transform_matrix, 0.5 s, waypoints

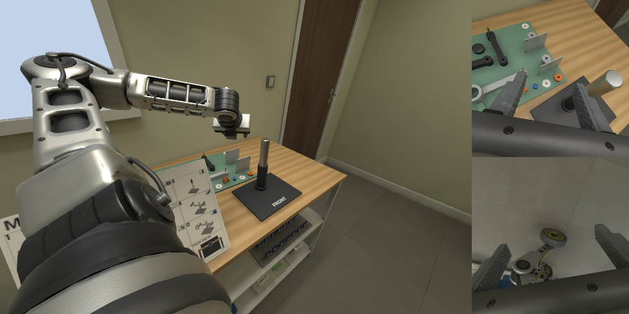R 100 -500 791, 0 0 -100, -87 -50 0, 110. L 401 517 1079, 52 56 -64, 73 -68 0, 61. Base. Head 55 30. Camera 92 74 1292, 50 71 -50, 82 -57 0
right matrix: 0.501 -0.865 -0.002 0.100 -0.865 -0.501 -0.002 -0.500 0.001 0.003 -1.000 0.791; gripper: 0.110
left matrix: 0.435 0.733 0.523 0.401 0.470 -0.680 0.562 0.517 0.768 0.002 -0.640 1.079; gripper: 0.061
base: 0.000 0.000 0.000
head: 0.960 0.522

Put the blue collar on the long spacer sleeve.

left matrix: 0.418 0.766 0.489 0.380 0.502 -0.643 0.578 0.540 0.757 0.004 -0.653 1.067; gripper: 0.068
base: 0.000 0.000 -0.001
